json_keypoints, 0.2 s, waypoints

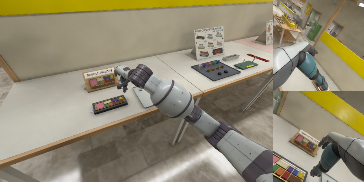R 801 -176 133, 44 6 -90, 89 8 44, 100, tips 21 -3 154, 30 118 155, 6 118 155. L 620 99 581, 76 -48 -43, -53 -85 0, 119, tips 21 14 152, 30 -130 154, 6 -130 154. Head -23 40. Camera 210 -34 565, 70 -30 -65, -39 -92 0
{"right": {"points": [748.7, -183.2, 240.3, 747.2, -181.3, 106.0, 854.9, -171.5, 159.0], "thumb": [21.0, -2.7, 153.5], "index": [30.1, 118.0, 154.8], "middle": [5.6, 118.2, 154.6]}, "left": {"points": [529.0, 156.5, 632.8, 583.5, 40.1, 580.7, 657.4, 157.9, 580.4], "thumb": [21.4, 13.5, 151.9], "index": [29.9, -129.6, 153.6], "middle": [5.8, -130.1, 154.5]}, "head": [-0.397, 0.701]}

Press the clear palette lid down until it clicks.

{"right": {"points": [745.7, -214.1, 259.8, 745.5, -211.9, 125.6, 852.4, -202.3, 179.4], "thumb": [21.1, -2.6, 153.6], "index": [30.1, 118.2, 154.7], "middle": [5.6, 118.4, 154.6]}, "left": {"points": [530.2, 159.7, 631.9, 583.5, 42.6, 580.2, 658.8, 159.5, 580.1], "thumb": [21.3, 13.5, 151.9], "index": [29.9, -129.5, 153.6]}}
